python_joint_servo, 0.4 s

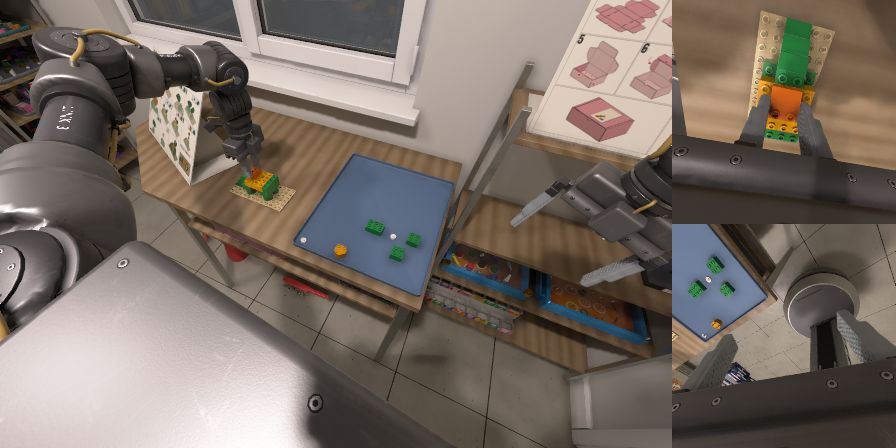R joints 134 22 -130 115 -40 31 -157, 466 -132 286, -5 21 -98, -32 -93 -19, 110. L joints 99 58 -118 73 -72 10 20, 519 564 92, 1 0 -100, 100 8 1, 30. Torso joints 715. Camera 113 37 624, 53 31 -79, 51 -86 0
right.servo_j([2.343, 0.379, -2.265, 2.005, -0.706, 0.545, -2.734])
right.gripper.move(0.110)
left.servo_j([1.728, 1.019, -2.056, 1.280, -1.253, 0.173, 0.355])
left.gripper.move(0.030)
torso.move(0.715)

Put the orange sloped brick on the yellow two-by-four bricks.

right.servo_j([2.342, 0.376, -2.265, 2.001, -0.706, 0.547, -2.734])
left.servo_j([1.727, 1.015, -2.055, 1.271, -1.261, 0.184, 0.343])
left.gripper.move(0.045)
